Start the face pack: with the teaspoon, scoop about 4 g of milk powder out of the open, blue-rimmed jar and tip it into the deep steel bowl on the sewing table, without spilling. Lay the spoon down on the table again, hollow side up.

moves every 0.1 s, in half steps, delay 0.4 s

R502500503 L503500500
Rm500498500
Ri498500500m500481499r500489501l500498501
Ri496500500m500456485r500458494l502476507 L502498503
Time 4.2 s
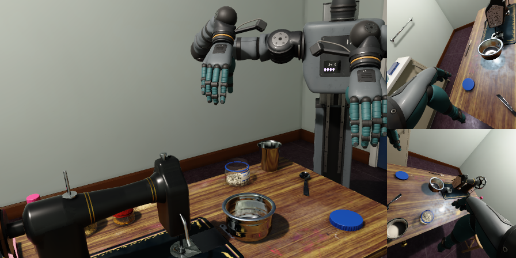C518 R518551480500600500468500405096t515488623i521606624m504606625r487607622l472604602e506529562 L584565428500600500532500595096t515512623i521394624m504394625r487393622l472396602e658532450

Ri495500500m502445462r502437467l506446496
Rm502459456r503450448l507439468
Ri498500500m502483469r502477457l505462455
Rl501489465
Rm500499494l500500486
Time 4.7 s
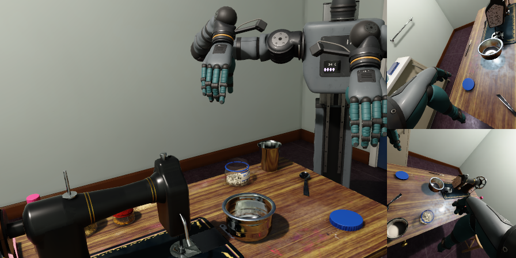C518 R518552480500600500468500405086t515488623i518605624m504572617r487577620l473589608e506529563 L584565428500600500531500595096t515512623i521394624m504394625r487393622l472396602e658532450

Rm500500496r500500498l500502495
R502494503r500500498l500501497e499500496 L503494500
R502480503r500500498e499486496 L503480500e498482501
R502464503r500500498e498472494 L504464502e498466501
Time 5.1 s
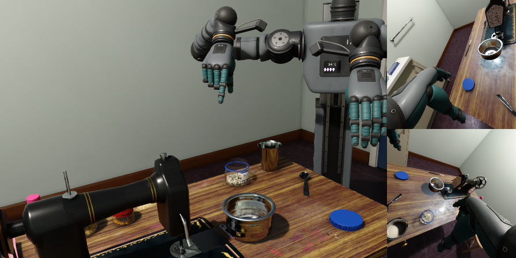C518 R518551480500600500468500405072t515488623i516605624m506544578r490539571l478538564e506529563 L584565428500600500532500595096t515512623i521394624m504394625r487393622l472396602e658532450

R502452503l501500499e496472488 L502454503e497456500
R502448503e496478481 L503448500e497454500
R501452502r500501499e497474485 L503452500e497458500
R503460500e498466494 L501458502e497462500
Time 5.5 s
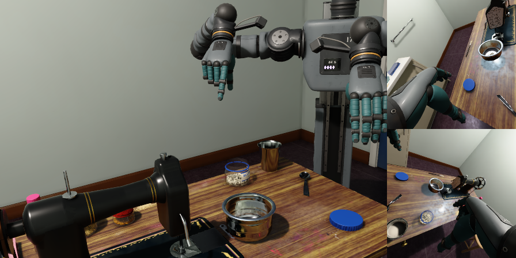C518 R518548480500600500468500405072t515488623i515605624m506544575r490539568l478539561e506527562 L584562428500600500531500595096t515512623i521394624m504394625r487393622l472396602e658530450

R502468503r500501499e501458504 L502466503e498464501
R502480503e503452515 L504480502e500474500
hold
hold
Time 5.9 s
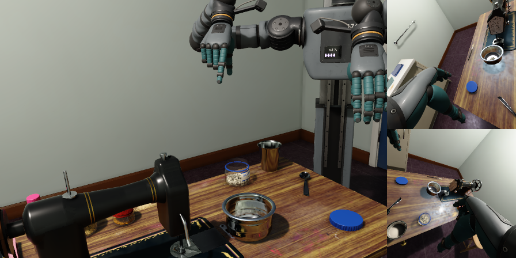C518 R518537480500600500469500405072t515488623i515605624m506544575r490540567l479539560e506520560 L584551428500600500531500595096t515512623i521394624m504394625r487393622l472396602e658520450

hold
hold
hold
hold
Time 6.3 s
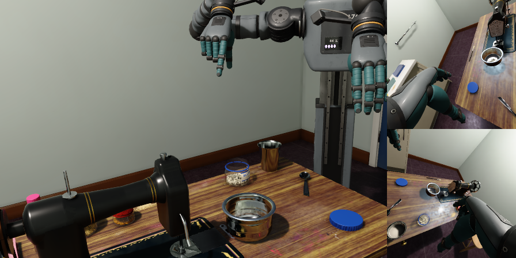C518 R518534480500600500468500405072t515488623i515606624m506544575r490540566l479539560e506511563 L584548428500600500532500595096t515512623i521394624m504394625r487393622l472396602e658514450

R504498502499502498500
R503500500499504496500
R503502498498508491500
R505504496497512490500
R508504494497516485500
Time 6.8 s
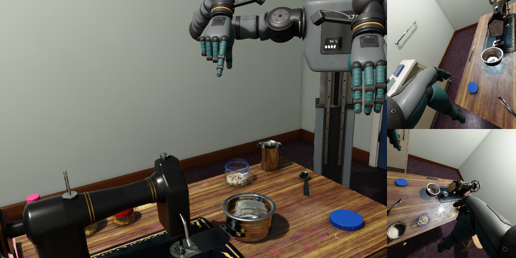C518 R518534480501600500468500405072t515488623i515606624m506544575r490540566l479539560e506511563 L584548428500600500531500595096t515512623i521394624m504394625r487393622l472396602e658515450

R507504492497518482500
R507506490496522478500
R508508487497526475500
R509508486497528472500
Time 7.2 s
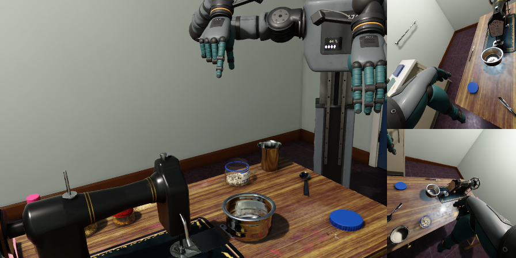C518 R519535479508600498461501408072t515488623i515606624m506544575r490540566l479539560e506512562 L584548428500600500531500595096t515512623i521394624m504394625r487393622l472396602e658515450

R508508484498530470500
R509510481498534467500
R507512480498538464500
R508512477497542462500
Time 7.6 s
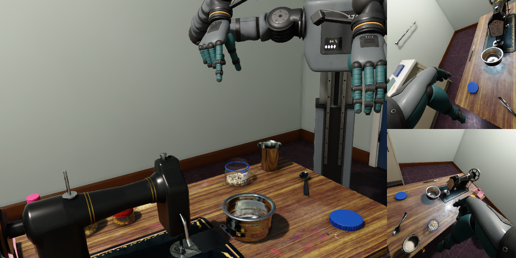C518 R521536475525597493446508416072t515488623i515606624m506544575r490540566l479539560e506515560 L584548428500600500531500595096t515512623i521394624m504394625r487393622l472396602e658515450

R509512476500544460500
R508512474502544459500
R507514472504548458500
R507518472504550455500
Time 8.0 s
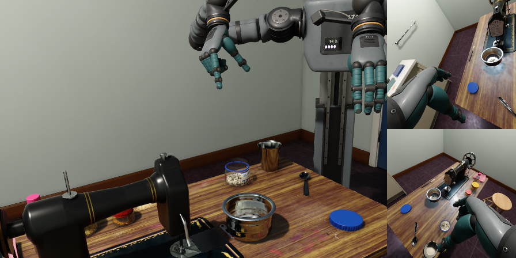C518 R523538470546587482430524433072t515488623i515606624m506544575r490540566l479539560e505519556 L584548428500600500531500595096t515512623i521394624m504394625r487393622l472396602e658515450

R507520472506552454500
R507524472510554453500
R506524471513556453500
R507526472514558452500e506522471
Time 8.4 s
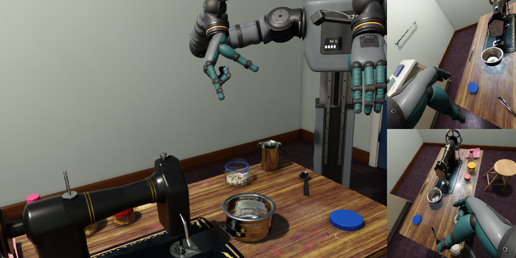C518 R525541463562569464422550461072t515488623i515606624m506544575r490540566l479539560e506524552 L584548428500600500531500595096t515512623i521394624m504394625r487393622l472396602e658515450

R508530474517558453500e507522475
R508534474518558454500e509524471
R509536476521560455500
R512538479523560453500
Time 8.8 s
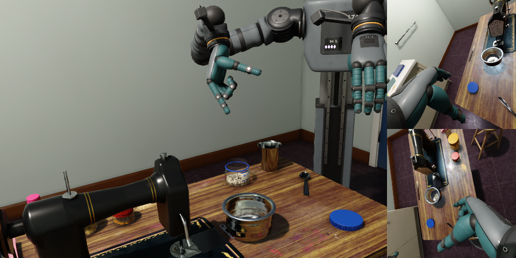C518 R526546455564550442437578497072t515488623i515606624m506544575r490540566l479539560e507530546 L584548428500600500531500595096t515512623i521394624m504394625r487393622l472396602e658515450

R514540482526560454500
R517542485528558457500
R521542487530558460500
R525544489533558461500
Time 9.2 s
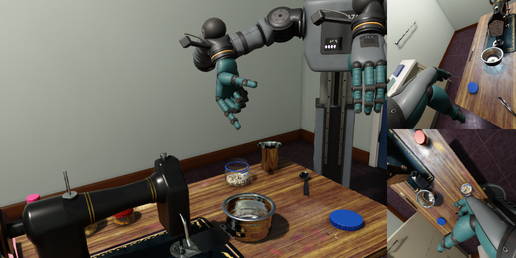C518 R527552449552540424470591527072t515488623i515606624m506544575r490540566l479539560e508534541 L584548428500600500531500595096t515512623i521394624m504394625r487393622l472396602e658515450

R527544493534556462500
R529544496536556464500
R532540499535554467500
R536538501538552470500
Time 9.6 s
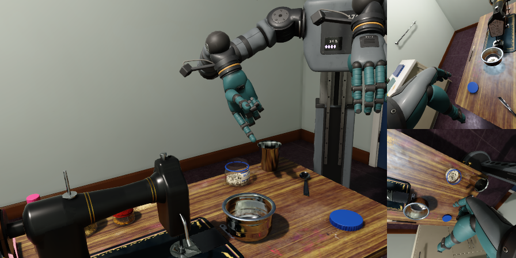C518 R530563445525546415524582552072t515488623i515606624m506544575r490540566l479539560e512540534 L584548428500600500531500595096t515512623i521394624m504394625r487393622l472396602e658515450

R540538503539550472500
R540534503537550476500e515510474
R539530506537548476500
R540526508536544478500
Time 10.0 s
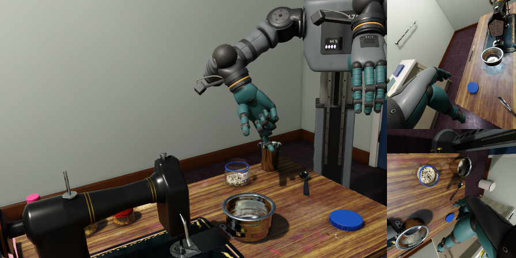C518 R535574444506565424565555552072t515488623i515606624m506544575r490540566l479539560e516545528 L584548428500600500531500595096t515512623i521394624m504394625r487393622l472396602e658515450

R543524508536540481500
R540522508534538482500
R540520508534536485500
R539516509532534486500
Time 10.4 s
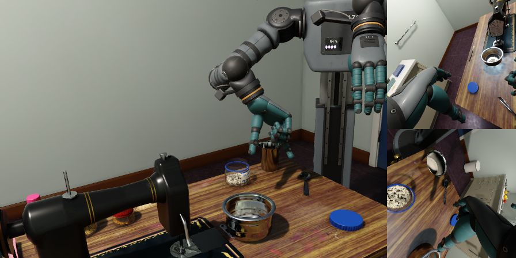C518 R543582445496584446590527535072t515488623i515606624m506544575r490540566l479539560e519548523 L584548428500600500531500595096t515512623i521394624m504394625r487393622l472396602e658515450

R536512508529532489500
R536512508527530490500
R533510508526526491500
R529508506524522492500
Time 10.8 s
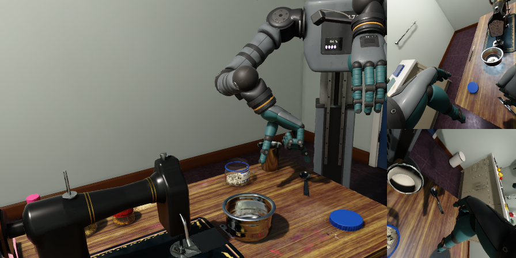C518 R552588448495596472599509512072t515488623i515606624m506544575r490540566l479539560e524551518 L584548428500600500531500595096t515512623i521394624m504394625r487393622l472396602e658515450

R526506505521520495500
R524504505516516495500
R519504506515514497500
R516502505513512498500
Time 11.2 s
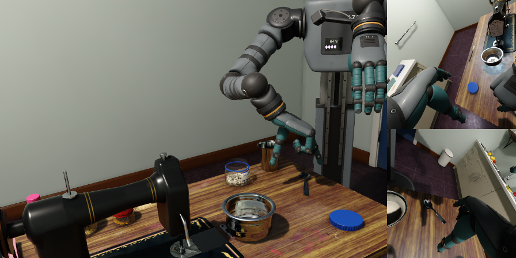C518 R559591450498600493600501491072t515488623i515606624m506544575r490540566l479539560e527552516 L584548428500600500531500595096t515512623i521394624m504394625r487393622l472396602e658515450

R512500503509508498500
R507500502504504499500
R504500502502502499500
hold
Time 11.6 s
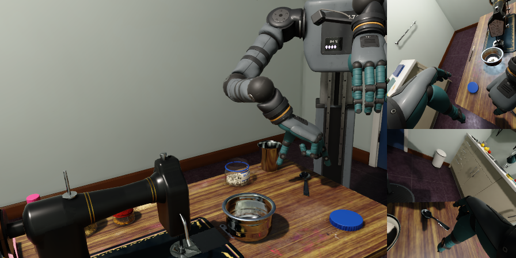C518 R564592451501600507598500479072t515488623i515606624m506544575r490540566l479539560e530553513 L584548428500600500531500595096t515512623i521394624m504394625r487393622l472396602e658515450

hold
hold
hold
R502498503
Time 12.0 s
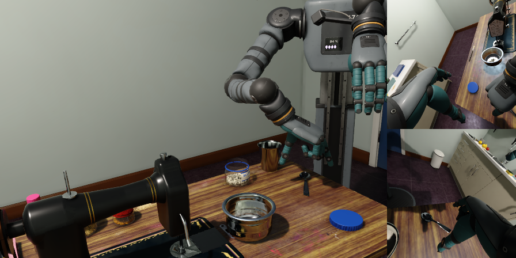C518 R565592451503599510597500476072t515488623i515606624m506544575r490540566l479539560e530554513 L584548428500600500531500595096t515512623i521394624m504394625r487393622l472396602e658515450

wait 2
R504514505t500502500i500499500
R504532505500502500500t500507502i500493502
R504550505t500512501i500489501
R502560503t500513500i500485498
R502554503t500511496i500488494
R502536503498500501500t500509492i500489487
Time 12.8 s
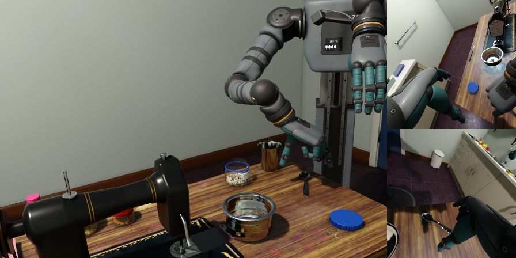C518 R566594452503599510597500476070t515489623i515604624m506544575r490540566l479539560e531554513 L584548428500600500531500595096t515512623i521394624m504394625r487393622l472396602e658515450

R502516503t500512484i500489485
R501504502t501510486i501489489
Rt501511490i501490495
R501498502t501511496i501491499
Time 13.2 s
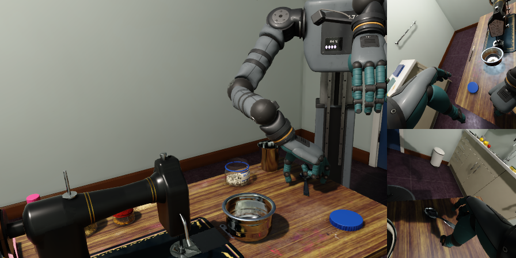C518 R566606452503599510597500475046t515505622i516586621m506544575r490540566l479539560e533557515 L584548428500600500531500595096t515512623i521394624m504394625r487393622l472396602e658515450

Rt501510499i501495500
Rt500502500i500496500
Rt500499500
Rt500499500i500498500
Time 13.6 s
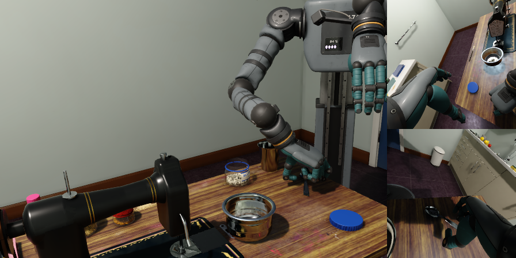C518 R566607452503599510597500475025t517518607i517572608m506544575r490540566l479539560e533558515 L584548428500600500531500595096t515512623i521394624m504394625r487393622l472396602e658515450

Rt500503500
Rt500500499i500498499
R501502502t500500499i500499500
R501506502t500501499i500498499
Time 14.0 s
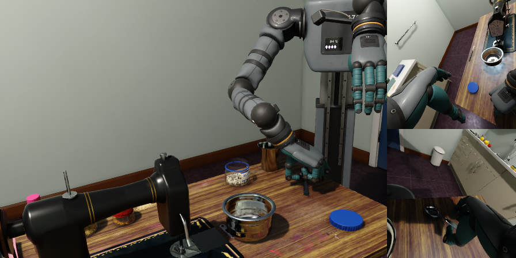C518 R566607452503599510597500475017t517523607i517567608m506544575r490540566l479539560e533558515 L584548428500600500531500595096t515512623i521394624m504394625r487393622l472396602e658515450

R503510500t501506499i501495498m500500498r500500498l500500498
R503512500t501510498i502491496m500500497r500500497
R501510502t500501501i499502501m500500501r501500500l500500501
R502510503i499505502m500500502r500500501l500500501
R502510503
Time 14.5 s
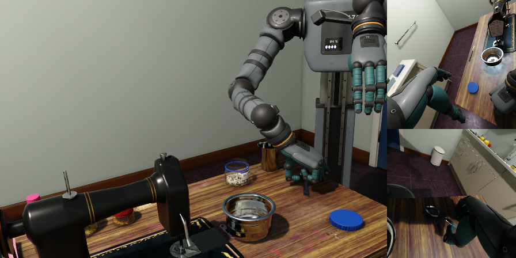C518 R566608452503599510597500475015t517525606i517566607m506544574r490540566l479539560e533558515 L584548428500600500531500595096t515512623i521394624m504394625r487393622l472396602e658515450

R501510502
R503508500
R503508500
R501510502
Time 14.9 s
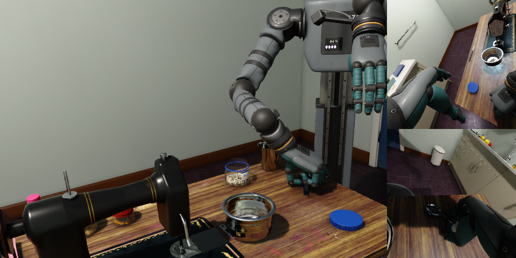C518 R566611452503599510597500475011t517529606i517566607m506544574r490540566l479539559e534559515 L584548428500600500531500595096t515512623i521394624m504394625r487393622l472396602e658515450

R501498502
hold
hold
hold
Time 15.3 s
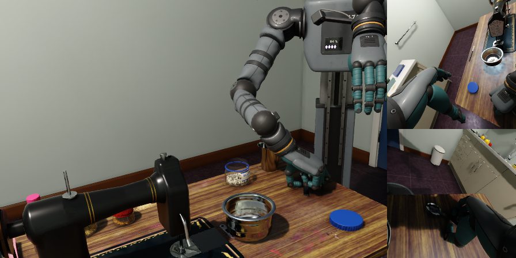C518 R566612452503600510597500475012t517528606i518566607m506544575r490540566l479539559e535559514 L584548428500600500531500595096t515512623i521394624m504394625r487393622l472396602e658515450

R501500504
hold
Rt500504500i500496500
Rt500505500i500495500
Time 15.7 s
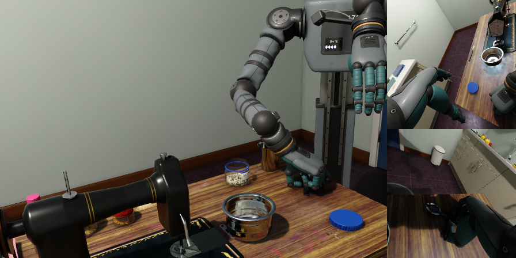C518 R566612452503599510597500475013t517528606i517567607m506544575r490540566l479539559e535559514 L584548428500600500531500595096t515512623i521394624m504394625r487393622l472396602e658515450

R501502502
R501504502i501495500
Ri500495500
Rt500501501
Rt500502501i500496501
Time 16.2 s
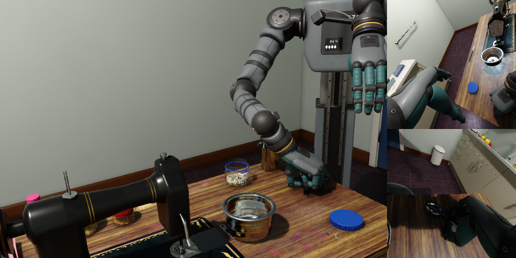C518 R566612452503599510597500475009t517530606i518564608m506544574r490540566l479539559e535559515 L584548428500600500531500595096t515512623i521394624m504394625r487393622l472396602e658515450

Rt500503501i500496501
R501504504t500503500i500496500
R501504504t500500499i500499499
Rt501506496i501493496m500500498r500500498l500500499
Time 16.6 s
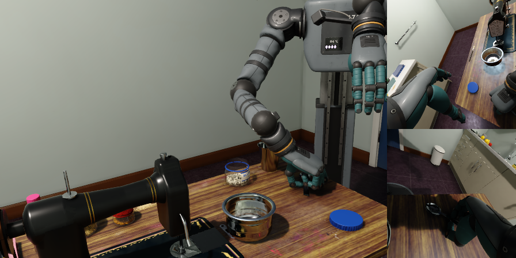C518 R566612452503599510597500475003t517533606i518559607m506544574r490540566l479539559e535559514 L584548428500600500531500595096t515512623i521394624m504394625r487393622l472396602e658515450

Rt502513493i503488492m500500497r500500497l501500497
Rt502515492i503486492m500500497
Rm500500497r500500497l501501497
Rt502515492i503486492m500500497r500500497
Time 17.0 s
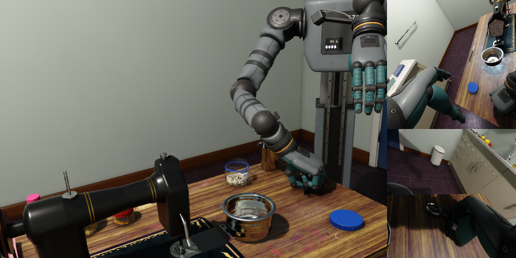C518 R566612452503599510597500475000t517535606i519556608m506544574r490540566l479539559e535559514 L584548428500600500531500595096t515512623i521394624m504394625r487393622l472396602e658515450

Rm500500497l500500498
Rm500500497r500500497l500500498
R501494502
R501482502t503515492m500500497r500501497l500501498
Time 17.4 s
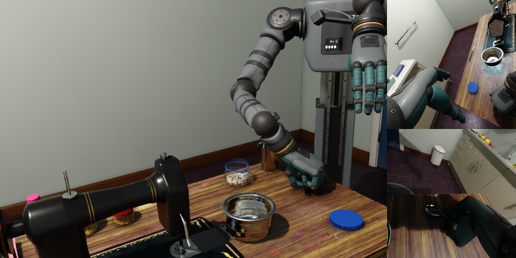C518 R566613452503599510597500475000t517536605i519554606m506544571r490540562l479540556e535559515 L584548428500600500531500595096t515512623i521394624m504394625r487393622l472396602e658515450

R501466502497502500500
R500446503489504498500m500500497l500501498
R496430505480504497500
R491420504475506496500m500501498r500501499
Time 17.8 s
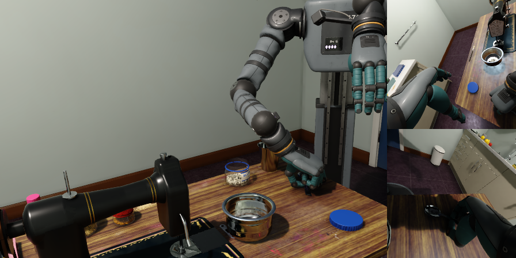C518 R566612452503599510597500475000t517537605i519554607m506544567r490540559l479540554e535559515 L584548428500600500531500595096t515512623i521394624m504394625r487393622l472396602e658515450

R479424505470506497500
R460436502468506501500
R442450503468508504500r499502499
R430466502469508508500
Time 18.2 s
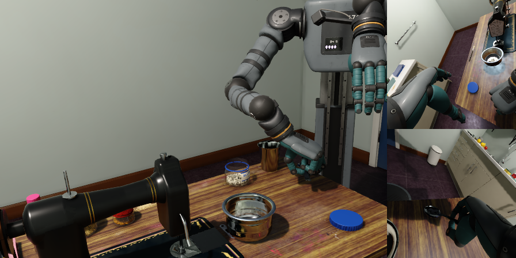C518 R565601452504600502596497473000t517537605i519554607m506544564r490541557l478541552e530558519 L584548428500600500531500595096t515512623i521394624m504394625r487393622l472396602e658515450

R424474504468508511500
R422476505468508511500
R422478505468508511500e489494550
R425480506468506511500
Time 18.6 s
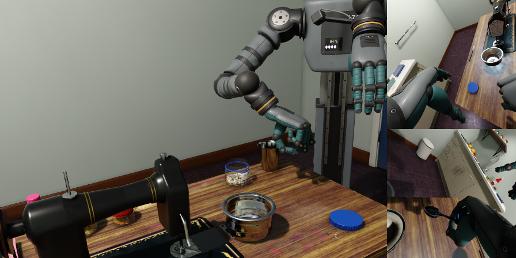C518 R557587451503597478595490469000t517537605i519554607m506545563r490542556l478542551e522555530 L584548428500600500531500595096t515512623i521394624m504394625r487393622l472396602e658515450

R426480507468506511500
R430484509468508511500
R444490511468508511500
R463500514467506512500
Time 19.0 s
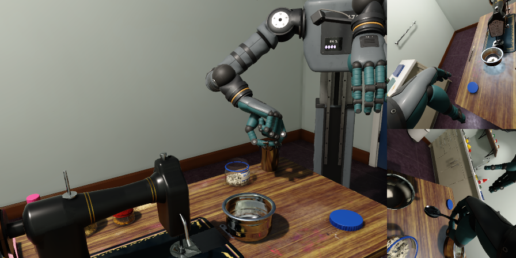C518 R539581451494589455593489466000t517537605i519554607m506545563r490543556l478542551e517552542 L584548428500600500532500595096t515512623i521394624m504394625r487393622l472396602e658515450

R478506514469506512500
R489508513478506511500
R494506509486504508500
R499502506
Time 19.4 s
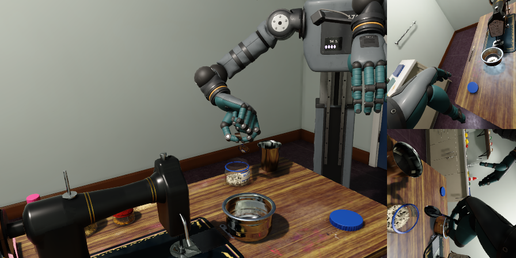C518 R523577452484574435592488464000t517537605i519554607m506545563r490543556l478542551e517551553 L584548428500600500531500595096t515512623i521394624m504394625r487393622l472396602e658515450

R502500503498500501500
hold
hold
hold
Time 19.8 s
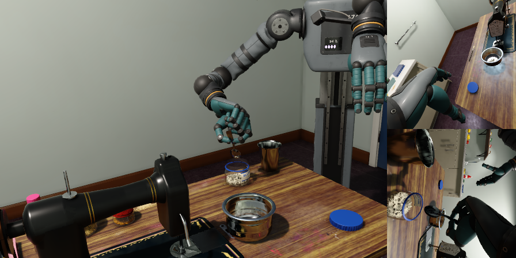C518 R518578454477560424592488463000t517537605i519554607m506545563r490543556l478542551e522555561 L584548428500600500531500595096t515512623i521394624m504394625r487393622l472396602e658515450

hold
R503498500
hold
R504498502
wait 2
R504508505490500503500
R505520511480500507500
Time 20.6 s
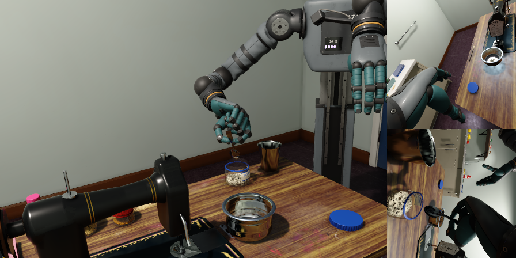C518 R518578454476559423592488463000t517537605i519554607m506545563r490543556l478542551e522555561 L584548428500600500531500595096t515512623i521394624m504394625r487393622l472396602e658515450

R509530516475500511500
R511534515473500515500
R512536509482498516500
R511534502493496518500
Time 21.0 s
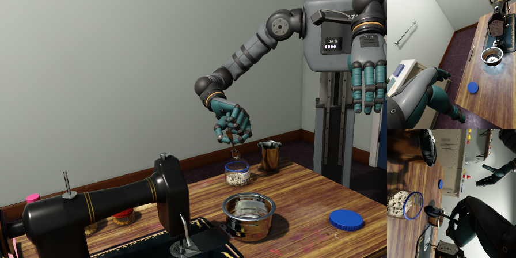C518 R519579454476557421592488463000t517537605i519554607m506545563r490543556l478542551e523557562 L584548428500600500531500595096t515512623i521394624m504394625r487393622l472396602e658515450

R509528498499496513500
R506522498503498508500
R504520499507498502500
R504516499510500500500
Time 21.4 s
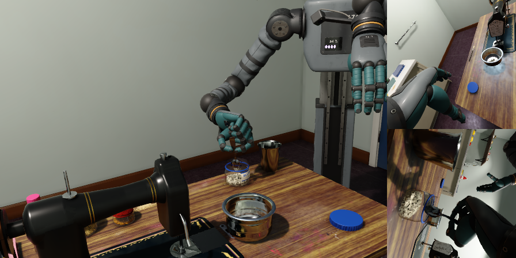C518 R520586456472540413593491466000t517537605i519554607m506545563r490543556l478542551e534565566 L584548428500600500531500595096t515512623i521394624m504394625r487393622l472396602e658515450

R503510500516500495500
R502506503523500491500
R506504508525500489500
R507500512522500489500
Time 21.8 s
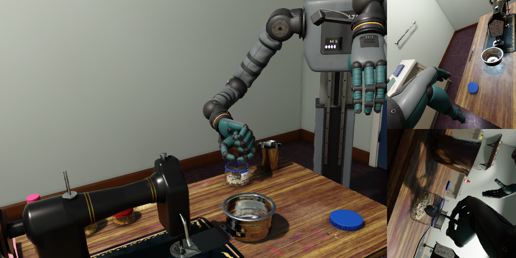C518 R521591456471540413595497468000t517537605i519554607m506545563r490543556l478542551e535566565 L584548428500600500531500595096t515512623i521394624m504394625r487393622l472396602e658515450

R509498516512500493500
R509500516506500498500
R504500509509500496500e496498495
R502498499514500492500t504515492
